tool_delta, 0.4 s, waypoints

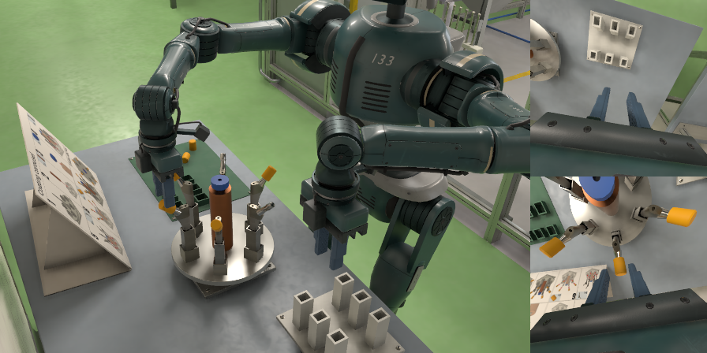R -196 661 877, 0 100 0, 52 0 -85, 34. L 108 603 646, 1 100 -1, 51 -1 -86, 31. Base. Camera 895, 1 57 82, 100 -1 0

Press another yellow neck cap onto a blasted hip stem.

R499430482501514484500 L500500500 B500500500
